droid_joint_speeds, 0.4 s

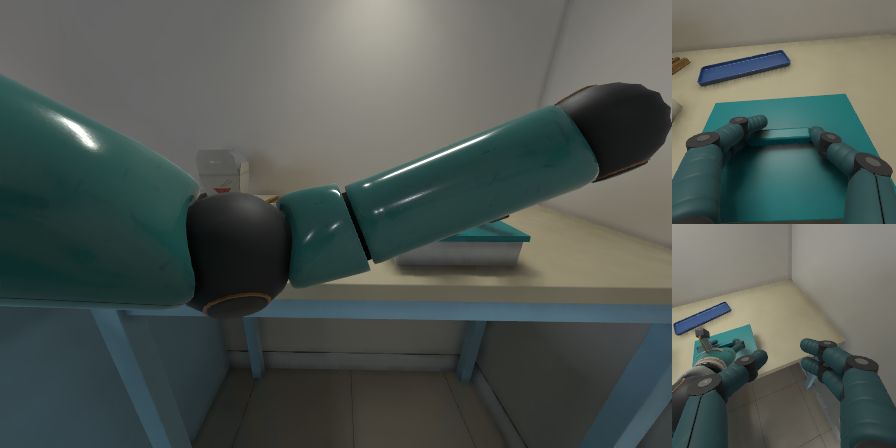R joints 70 58 -32 130 48 -92 150, 513 -149 270, 81 16 -56, 19 -98 -1, 36, tips 0 -27 145, 12 26 147, -12 26 146. L joints 61 6 -35 78 -20 -99 152, 630 82 72, 72 44 -54, 46 -88 -11, 54, tips 0 35 145, 12 -26 145, -12 -45 146. Torso joints 481. Base. Head 32 20. Camera 185 49 196, 80 49 -35, 53 -85 0

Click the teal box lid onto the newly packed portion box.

[0.01, 0.00, 0.00, 0.01, 0.00, -0.01, 0.01, 0.72, 0.000, 0.000, 0.000, 0.000, 0.000, 0.000, 0.000, 0.000, 0.000, 0.03, 0.01, 0.02, 0.06, 0.00, -0.06, -0.05, 0.69, 0.000, 0.000, 0.000, 0.000, 0.000, 0.000, 0.000, 0.000, 0.000, -0.001, 0.000, 0.000, 0.000, 0.00, 0.00]
